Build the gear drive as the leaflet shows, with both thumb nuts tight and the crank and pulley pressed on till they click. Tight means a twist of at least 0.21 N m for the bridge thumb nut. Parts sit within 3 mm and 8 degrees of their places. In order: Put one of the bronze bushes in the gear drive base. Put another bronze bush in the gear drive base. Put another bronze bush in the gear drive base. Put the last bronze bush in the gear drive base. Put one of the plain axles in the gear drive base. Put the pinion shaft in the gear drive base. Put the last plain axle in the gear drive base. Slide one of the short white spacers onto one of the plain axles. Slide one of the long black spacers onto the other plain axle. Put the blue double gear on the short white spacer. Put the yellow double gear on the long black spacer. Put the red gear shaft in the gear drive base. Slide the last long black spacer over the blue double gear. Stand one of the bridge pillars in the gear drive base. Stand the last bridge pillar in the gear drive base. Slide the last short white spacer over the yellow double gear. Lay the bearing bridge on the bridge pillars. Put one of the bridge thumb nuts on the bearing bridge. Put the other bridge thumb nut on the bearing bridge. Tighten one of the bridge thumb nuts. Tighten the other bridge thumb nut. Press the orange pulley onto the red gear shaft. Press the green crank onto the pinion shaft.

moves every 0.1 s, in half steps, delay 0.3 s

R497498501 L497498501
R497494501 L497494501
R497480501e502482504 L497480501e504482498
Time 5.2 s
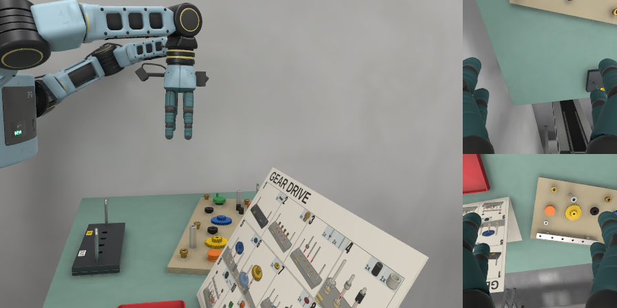C510 R473525457500600500490500599112t519434631i519566631m481566631r481434631e410483415 L459525570500600500510500401112t519566631i519434631m481434631r481566631e390483603

R497462501e502464504 L498462499e504464498
R496444499e502448504 L497444498e502448497
R496438499e503446507 L496438499e503446495
R497438498e503448507 L496438499e503446495
R498448499e504450505 L497448501e504450498
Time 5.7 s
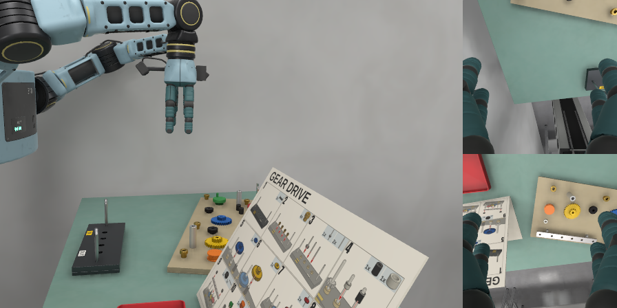C510 R473521457500600500490500599112t519434631i519566631m481566631r481434631e410480416 L459521570500600500510500401112t519566631i519434631m481434631r481566631e391480603

R498466499e504460501 L498466499e504460501
hold
R497496501
hold
hold
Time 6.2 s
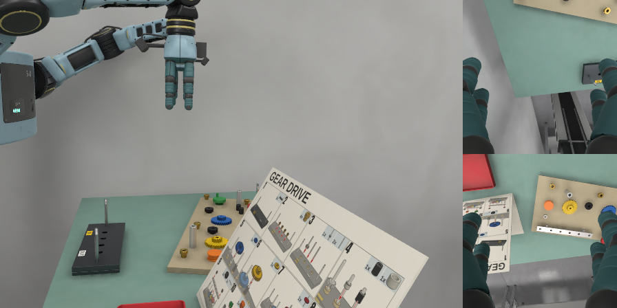C510 R473510456500600500490500599112t519434631i519566631m481566631r481434631e410469416 L459510570500600500510500401112t519566631i519434631m481434631r481566631e391469602

L497498501
hold
R493488486500502500500
R487470462500506500500
R476460421500510500500
R465462380500516500500
R455474352500520500500
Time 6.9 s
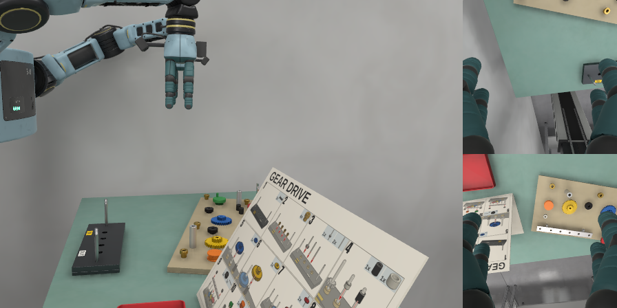C510 R473509456500600500490500600112t519434631i519566631m481566631r481434631e409468415 L459510570500600500510500401112t519566631i519434631m481434631r481566631e391468603

R453486338500522500500
R451498337500522500500
R453510338499522502500
R456524357497520501500e443538442
R465536387497516501500
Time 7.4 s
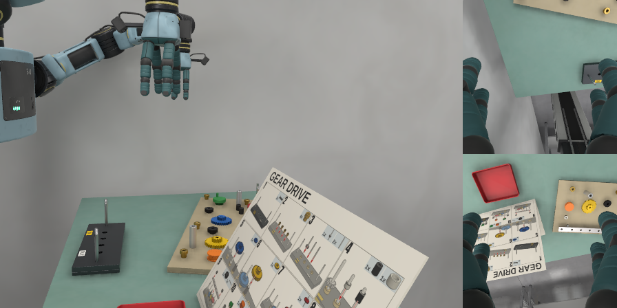C510 R467503435500600501500499600112t519434631i519566631m481566631r481434631e399470401 L459510570500600500510500401112t519566631i519434631m481434631r481566631e391468603

R476534428497512501500
R486522464
hold
hold
hold
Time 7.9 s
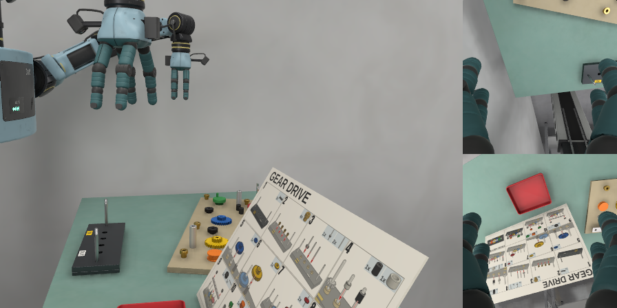C510 R459508403501600501515499599112t519434631i519566631m481566631r481434631e387479388 L459510570500600500510500401112t519566631i519434631m481434631r481566631e391468603

hold
hold
hold
R496496502
hold
hold
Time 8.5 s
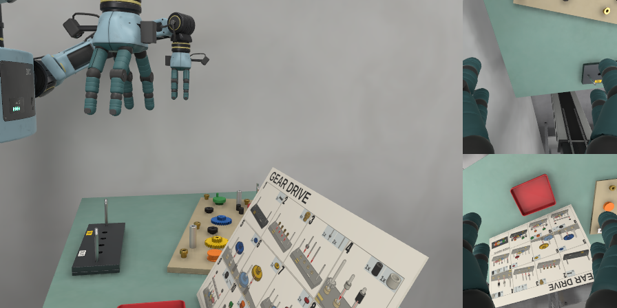C510 R458509402501600500516500599112t519434631i519566631m481566631r481434631e386479387 L459510570500600500510500401112t519566631i519434631m481434631r481566631e391468603

hold
R495496504500498500500t500501500i500499500m500499500r500501500
R493492522500486500500t500512500i500488500m500488500r500512500
R491486545500472500500
R489488577500452500500t500511500i500489500m500489500r500511500
R487494602500436500500t500511499i500490499m500490499r500510499
R485502618500426500500t500511500i500489500m500489500r500511500
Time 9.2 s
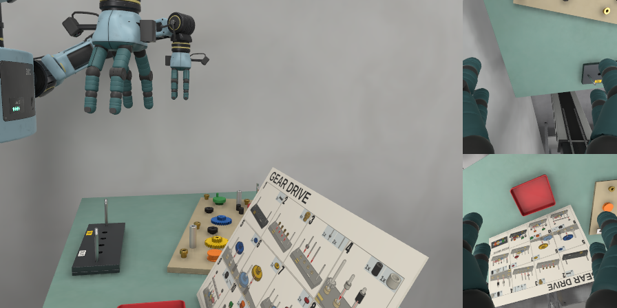C510 R458509403500600500514500599109t519438632i519563632m481563632r481437632e386479387 L459510570500600500510500401112t519566631i519434631m481434631r481566631e391468603

R485508623502424501500t500511500i500489500m500489500r500511500
R483514621502424501500t500512500i500488500m500488500r500512500e530478527
R483518621502424501500t500512500i500489500m500489500r500511500
R484520620502424501500t500512500i500489500m500489500r500511500
R484522620502424501500t500512500i500488500m500488500r500512500
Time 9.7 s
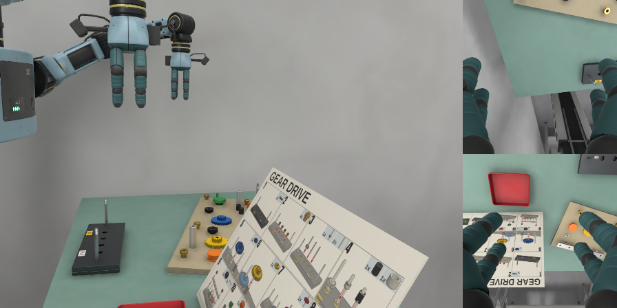C510 R456508423500600499470501595072t519457631i519545631m481545631r481455631e390477390 L459510570500600500510500401112t519566631i519434631m481434631r481566631e391468603

R484524620502424501500t500505500i500488500m500488500r500512500
R484528620503424499500t500505500i500494500m500494500r500506500
R483530619503424499500i500494500m500494500r500506500e544486553
R484532617503426499500t500505499i500494499m500494499r500505499
R484534617502426501500t500501499i500498499m500498499r500502499
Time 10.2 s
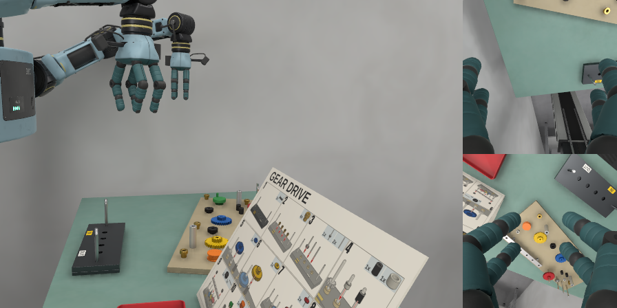C510 R453512449500600499423500564038t519474631i519528632m481528632r481472632e398472398 L459510570500600500510500401112t519566631i519434631m481434631r481566631e391468603

R484536617502426501500t500501500i500499500m500499500r500501500
R485540615503426499500t500499500
R486542614503428499500
R484544613503428499500
R484546613503428499500e541514586
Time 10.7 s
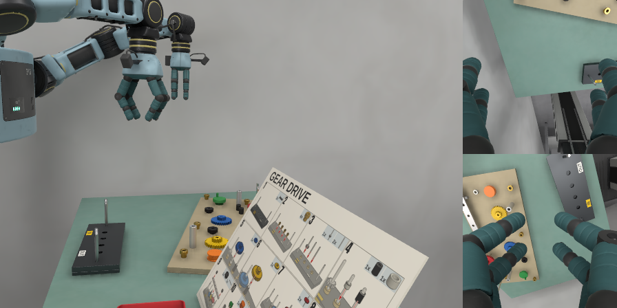C510 R450519471499600499402500519028t519478631i519522631m481522631r481478631e408470411 L459510570500600500510500401112t519566631i519434631m481434631r481566631e391468603

R484550610503430499500e537518588
R485554608503432499500e533522590
R486558606503432499500
R486562604503434499500
R486566599503436499500
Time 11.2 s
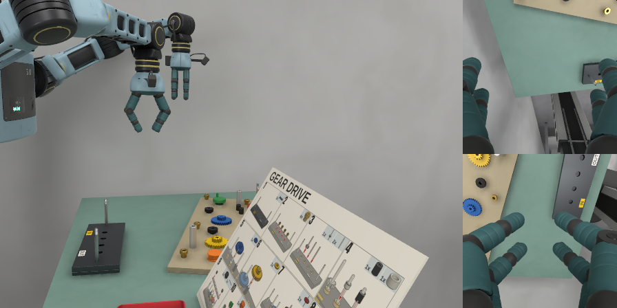C510 R447529498499600499408499461029t519477631i519522631m481522631r481477631e417472428 L459510570500600500510500401112t519566631i519434631m481434631r481566631e391468603

R486572596503438499500
R487578590503440499500
R490584587504444498500
R491590578504448498500
R489596570504454498500
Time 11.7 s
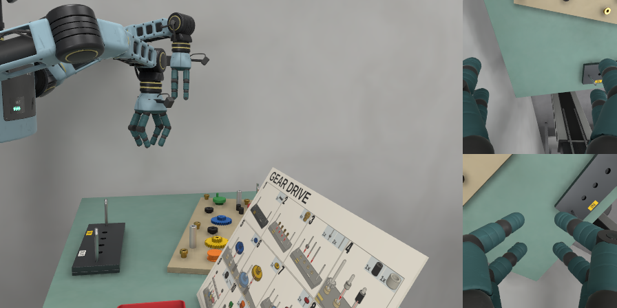C510 R445541518499600499433498425029t519477631i519522631m481522631r481478631e423480448 L459510571500600500510500401112t519566631i519434631m481434631r481566631e391468603

R491604557501462498500
R493608543501470498500
R495598528502480497500
R497580515
R497550505
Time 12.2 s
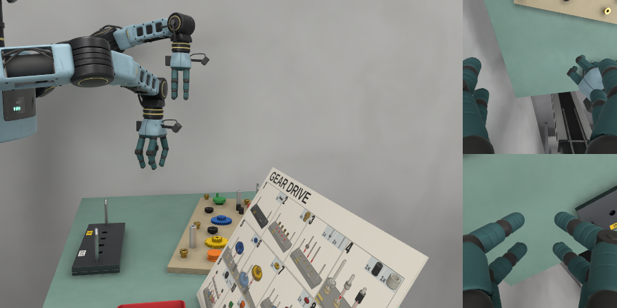C510 R443563537499600499470499405029t519477631i519522631m481522631r481478631e423493465 L459510571500600500510500401112t519566631i519434631m481434631r481566631e391468603

hold
hold
hold
hold
hold
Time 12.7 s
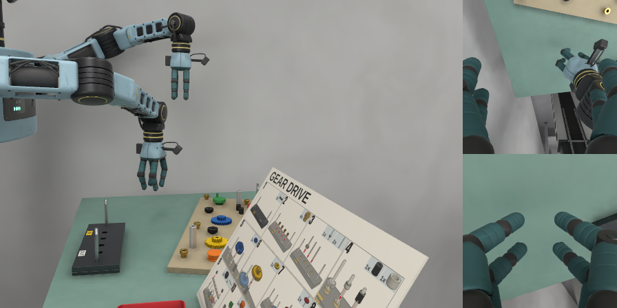C510 R443578542500600499478499402029t519477631i519522631m481522631r481478631e421502471 L459510571500600500510500401112t519566631i519434631m481434631r481566631e391468603

hold
R501500496
hold
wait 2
R498498496
B504494503
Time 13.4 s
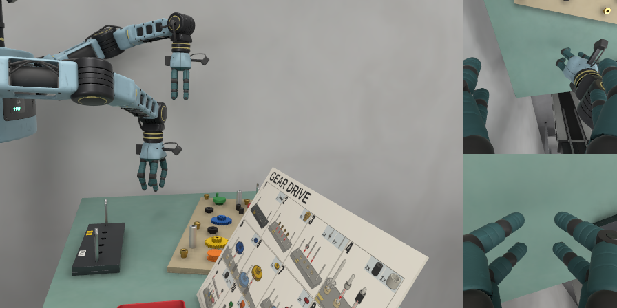C510 R443578541500600500478500402029t519477631i519522631m481522631r481478631e421502471 L459510571500600500510500401112t519566631i519434631m481434631r481566631e391468603

B511483508
B519471513
B525462517
B531454521
B534449524
B536447525
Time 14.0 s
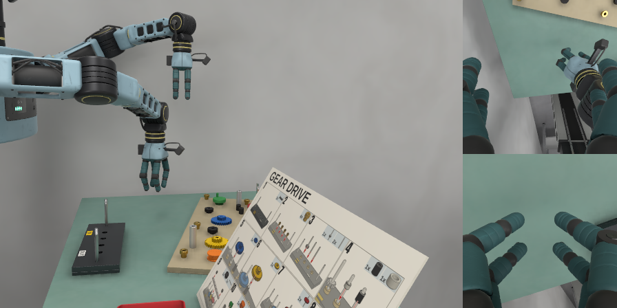C510 R446578538500600499480499402029t519477631i519522631m481522631r481478631e427502466 L461510568500600499512499401112t519566631i519434631m481434631r481566631e394468598

B535448524
B532452522
B527460518
B520469514
B513480509
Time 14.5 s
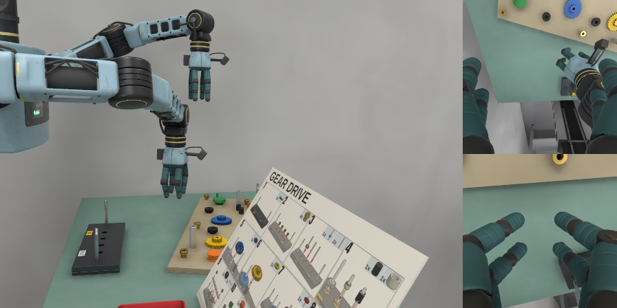C510 R462578525500600500488500401029t519477631i519522631m481522631r481478631e450502451 L476510555500600500519500402112t519566631i519434631m481434631r481566631e405468579

hold
hold
hold
hold
hold
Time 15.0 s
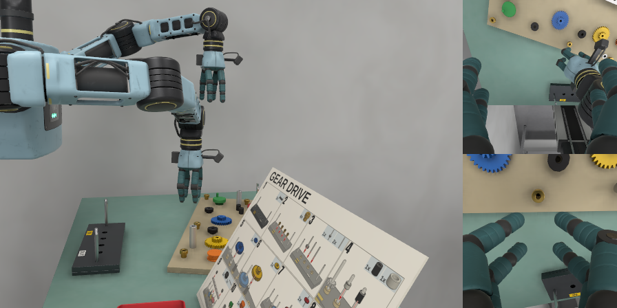C510 R474578515500600500493500400029t519477631i519522631m481522631r481478631e463501443 L486510547500600500525500403112t519566631i519434631m481434631r481566631e412468570

hold
hold
hold
hold
R498498499
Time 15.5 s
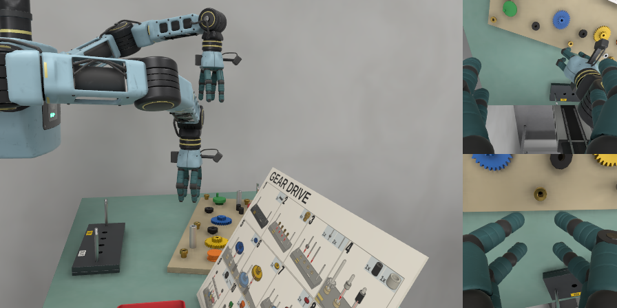C510 R473578516500600500493500400029t519477631i519522631m481522631r481478631e462502443 L485510548500600500525500403112t519566631i519434631m481434631r481566631e413468569

hold
hold
R499504497 L498498499t500499500i500501500m500501500r500499500
R501528496 L497490505t500488500i500512500m500512500r500488500
R503556495 L493486514t500488500r500488500
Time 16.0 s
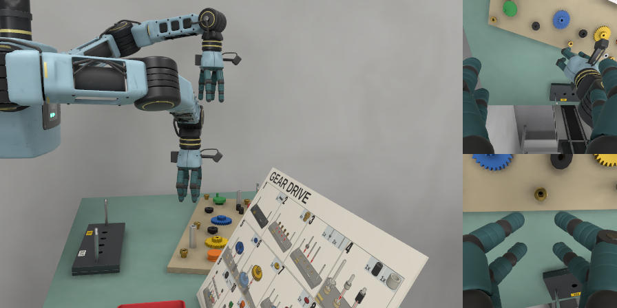C510 R473578516500600500493500400029t519477631i519522631m481522631r481478631e462502443 L485510548500600500525500403112t519566631i519434631m481434631r481566631e413468569

R503576495 L490492529t500489500i500511500m500511500r500489500
R503578495 L488504543t500489500i500511500m500511500r500489500
R501556496 L487518552t500489500i500511500m500511500r500489500
L486526553t500489500i500511500m500511500r500489500
L486534549t500489500i500511500m500511500r500489500
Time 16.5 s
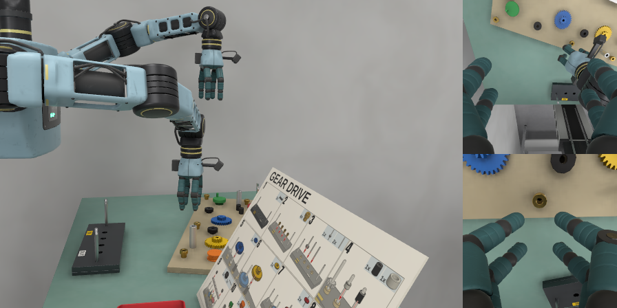C510 R474586516500600499493499400029t519477631i519522631m481522631r481478631e461506445 L485509550500600500525500403092t519554631i519445631m481445631r481555631e412468570

L486536546t500489500i500511500m500511500r500489500
L488540543t500489500i500511500m500511500r500489500
L488542543t500488500i500511500m500511500r500488500
L490546539t500493500i500512500m500512500r500488500
L490548537t500494499i500506499m500506499r500494499
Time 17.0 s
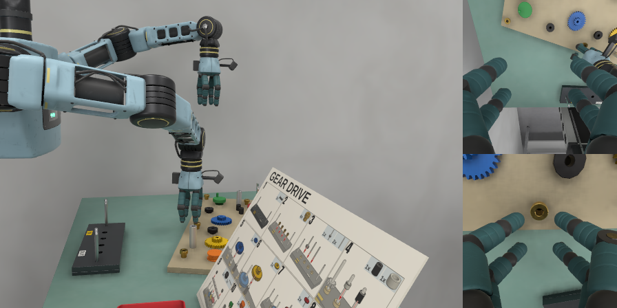C510 R474593516500600500493500400029t519477631i519522631m481522631r481478631e460510445 L482514562500600500525500403059t519536631i519461632m481461632r481539632e408472576

L488548535i500506499m500506499r500494499
L489548534t500496499i500505499m500505499r500495499
L490550532t500499500i500503500m500503500r500497500e492518512
L493552529t500497500i500505499m500505499r500495499e493518510
L492554526t500501500i500500501m500500501r500500501e494516508
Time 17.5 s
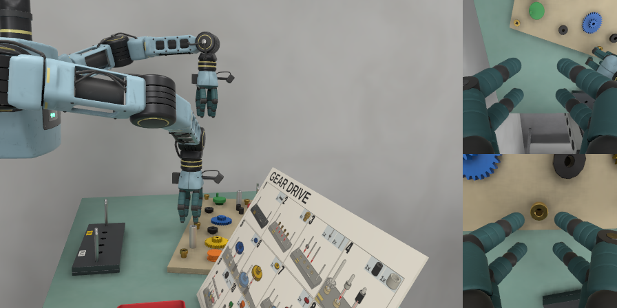C510 R474593516500600500493500400029t519477631i519522631m481522631r481478631e460510445 L480525571500600500525500403033t519524631i519474631m481474631r481525631e404477580

L492554526t500501500r500501500
L490556525i500499500m500499500
L493556522r500501500
L492558519
L493558517
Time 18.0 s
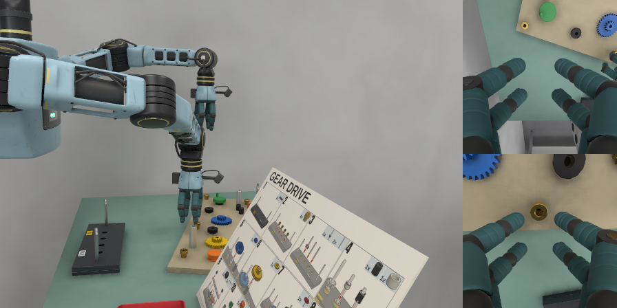C510 R474593516500600500493500400029t519477631i519522631m481522631r481478631e460510445 L479537578500600500525500403029t519522631i519478631m481478631r481522631e402481583

L494558515
L495558514
L494560513
L495560511
L495560511
